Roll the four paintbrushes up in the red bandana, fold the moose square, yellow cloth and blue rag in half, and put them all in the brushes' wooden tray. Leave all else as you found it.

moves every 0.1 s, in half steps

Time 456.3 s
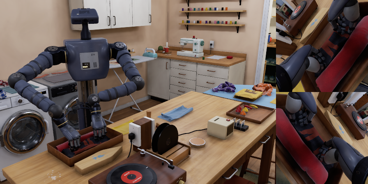C518 R407680568487599509592516464010t515535625i521560626m504560626r487560622l472562609e327595604 L434680596491599513459484590010t515465624i521440625m504441625r487441622l473438610e496616656

Ri501500500
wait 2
R498504502 Li500500499
Lm499500500
L498502502t500508500i500492500m499491500r500492500l500493500
Ri499500500 L500494502500500498500t500513500i500486500m500484499r501491499l501491500
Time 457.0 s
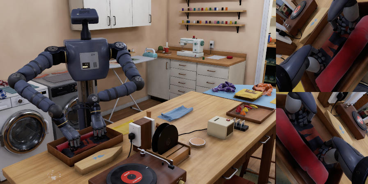C518 R407680568487599509592516464009t515535625i522559625m504559625r487560622l472562609e327595604 L434680596491599513459484590012t515467625i521440625m503440625r487439622l473437610e496616656

L504486500498498498500i500485500m500482499r500491500l500491500
Rm499500500 L506478496498496496500i500492500m500490500r500492500l499493500
L510478495496492496500i500499500m500499501e500486492
L514484495494486494500m500503501r500497500
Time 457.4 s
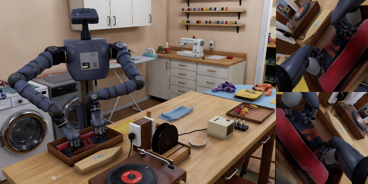C518 R407680568487599509592516464009t515535625i521559625m504559625r487560622l472562609e327595604 L435677596493599511456487589038t515478624i521426625m503424625r488428622l472426610e496614655

L520490495492482494500
L522492495492480494500
L522496493492478494500
Rm501501500 L520502493490480493500
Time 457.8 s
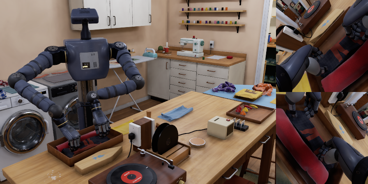C518 R407680568487599509592516464009t515535625i521558625m503558625r487560622l472562609e327595604 L439675594496600505444494583036t515478624i521427625m504427625r488427622l472426610e496615655

L516506495490484491500
Ri501501500 L512508497492490494500
Ri501501501 L508508496496494496500
hold
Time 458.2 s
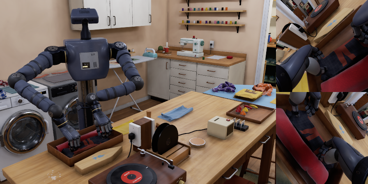C518 R407681568487599509592516464009t515535625i521558625m504559625r487560622l472562609e327595604 L443676593501600499435501576036t515478624i521427625m504427625r488427622l472426610e494616655

Rm500501501
Rm500500501
Ri500502500
Ri500503500 L500502500
L504510496
L506516496
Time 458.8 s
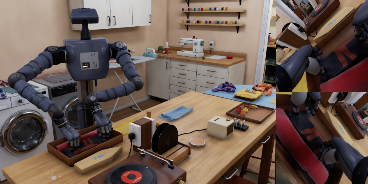C518 R407680568487599509592516464009t515535625i521559625m504558625r487560622l472562609e327595604 L444678593501600499435502576036t515478624i521427625m504427625r488427622l472426610e494616655

Rm499501500 L504518496502500502500
L504518496
L502516498
Ri500502501 L500510500e498498498
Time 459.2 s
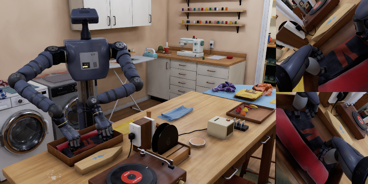C518 R407681568486599509592516464009t515535625i521559625m503559625r487560622l472562609e327595604 L444681592500600499435501576036t514478624i521428625m504427625r488427622l472426610e494618656

L498506502
Lm501501500
Lt501501500
Rm501500500 L500506500
Lt502501500i500496500m500496500r500496500
Li500485501m500488501r500486501
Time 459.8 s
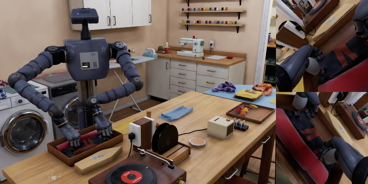C518 R407680568487599509592516464009t515535625i521559625m504559625r487560622l472562609e327595604 L444681592500600499435501576036t514478624i521427625m504427625r488426622l472426610e494617656

Lm500485502r501486501
Li500487500m500485502r500485500
Li500491499m500485501r500485499
Li500493499m500486500
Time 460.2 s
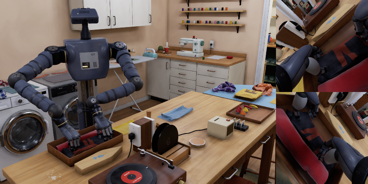C518 R407680568487599509592516464009t515535625i521559625m504559625r487560622l472562609e327595604 L444681592501600499435501576052t516479624i521409626m504414626r488406622l472426610e494617656

Ri500501501 Li500495500m500487499
Lm500490499r500498500
Li500498500
Li500496500
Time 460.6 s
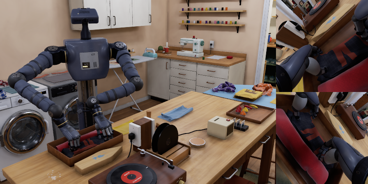C518 R407680568487599509592516464009t515535625i521558626m504559625r487560622l472562609e327595604 L444681592500600499435501576062t516479624i521404626m504401625r488400622l472426610e494617656

Ri500502500
hold
hold
R504504494 L502500502
R509504490 L500494502
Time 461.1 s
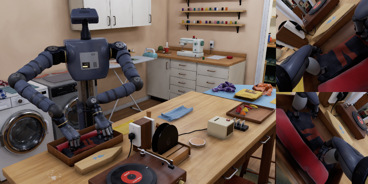C518 R407681568487599509592516464008t515535625i521558625m504559625r487560622l472562609e328595604 L444681592500600500435500576064t516479624i521400626m504400625r488400622l472426610e494617656

R513502487 L498484502
R515502485i501504501m499501501 L498474502
R513502487 L498472504
R511502491 L500472504
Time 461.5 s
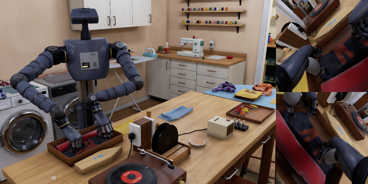C518 R410681565486599509592516464008t515535625i521558625m504558625r487560622l472562609e331596603 L444676593500600499435501576064t516479624i521400626m504400625r488400622l472426610e495616655

R508502492i500504501 L500476506
R506502494m500502501 L500480506
L500484504
R502504498 L500486502
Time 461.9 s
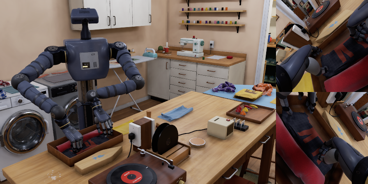C518 R411681564486599509592516464008t515535625i521559625m504558625r487560622l472562609e332596602 L443671594500600499435501576064t516479624i521400626m504400625r488400622l472426610e496614655

R500504498
hold
Rm500503501
hold
Ri500504502
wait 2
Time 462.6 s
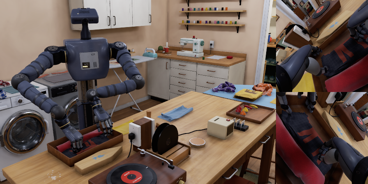C518 R411680564487599509592516464009t515535625i521558626m504559625r487560622l472562609e332596602 L443670595500600499435501576064t516479624i521400626m504400625r488400622l472426610e496614655

R500500498t500496500i500509501m500506501r500504500l501503500 L504492502t499499500i500505500m500506500r500504500l500504500
R500496498t500487499i500519500m501516500r500509500l500509500 L506484508i500512500m500513500r500511500e510490499
R500490500t500487499i500521499m501518499r500509500l500509500 L509476515500498500500m500513500r500511500e516486499
R502484500t500491500i500517499m501515499r500509500l500509500e496488498 L513470521i500510499m500512500r500511500
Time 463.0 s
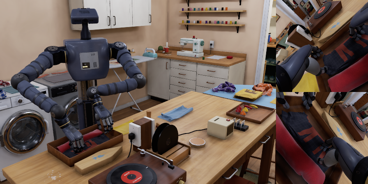C518 R411679564486599509592516465038t515523624i521577625m505576625r487568622l472571609e332596602 L445666597500600499434501575051t515478624i521412626m504413625r488411622l472429610e498612655

R502480500498502498500i500503499m500502500e494486498 L517466527500498500500i500511499m500512500r500511500
R502480500498504496500i500494500m499495500e492490500 L520466533t500499500i500512500m500512500r500512500
R504488502498506494500i500492500e490492501 L522472539502498500500t500504500i500513500m500512500r500512500
R508494502496508494500e492494502 L524480541i500511500m500506500r500512500
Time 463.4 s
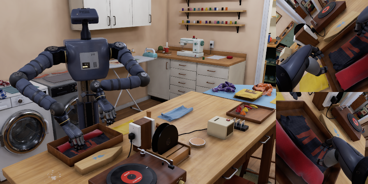C518 R412676564490599508591512461037t515521625i521573625m504573625r487573622l472574610e330593602 L449659605500600500433500575037t515480624i521427625m504428625r488426622l472430610e505610657

R514498505496514494500e496502502 L526486541t500492499i500502500m499500500r500505500l501497500
R522498507494518494500 L526490541500502500500t500498500i500501500m500502500r500503500l501500500
R528500510492520494500 L526492541t500497500i500502500m500504500r500502500
R529500512492522492500 L524494539t500495499m500502499
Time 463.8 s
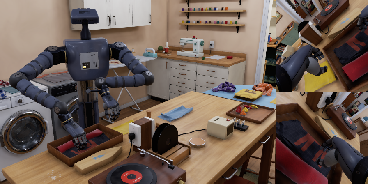C518 R417676565496600504585506448037t515521625i521573625m504573625r487573622l472575609e330594602 L455657614500600499434501575030t515476624i521431625m504431625r488431622l473429610e512610663

R527500512492522492500 L520498533t502480495i499510498m500504499
R524498509494518494500 L517498525502502500500t500497500i500501500m500501500
R518500505496514496500 L511498519t501492498i500505499m500504500
R514500503496510498500 L509500515t499510503i500496501m500499501
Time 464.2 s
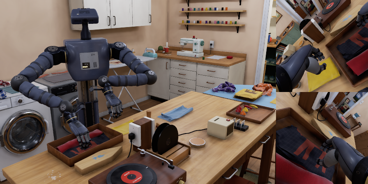C518 R422675567500600500578500438036t515521625i521573625m504573625r487573622l472575609e331599604 L458657619500600500435500576015t516465622i521436624m504434624r488432622l473429610e517610667

R508500502 Li500497501
hold
hold
hold
